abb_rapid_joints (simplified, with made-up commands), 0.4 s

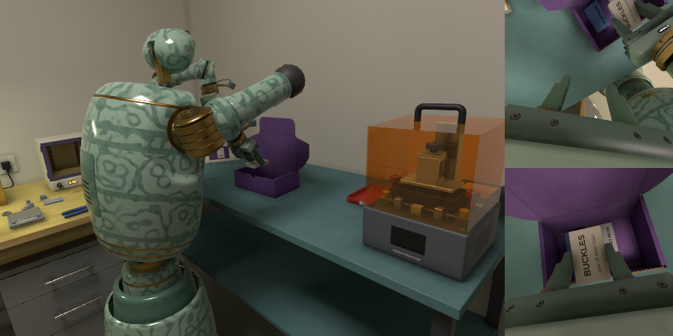R joints 125 2 -112 124 -151 95 -88, 461 31 113, 64 8 -77, 14 -99 1, 49. L joints 140 51 -94 132 149 -105 75, 390 170 257, 12 -8 -99, -63 -78 -1, 56. Torso joints 194. Base. Camera -210 -938 435, 53 80 -28, 82 -57 -7
T_ROB_R: MoveAbsJ [125.4,2.4,-112.5,123.6,-150.5,94.6,-87.9], v10, fine, tool0;
T_ROB_R: g_MoveTo 48.6;
T_ROB_L: MoveAbsJ [139.9,51.2,-93.7,132.2,148.8,-105.3,75.2], v10, fine, tool0;
T_ROB_L: g_MoveTo 56.1;
Set_torso [194.4];
Set_base [0.0,0.0,0.0];

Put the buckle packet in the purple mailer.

T_ROB_R: MoveAbsJ [122.9,2.3,-114.5,118.9,-151.7,91.3,-89.3], v80, fine, tool0;
T_ROB_R: g_MoveTo 44.9;
Set_base [0.1,0.0,0.0];
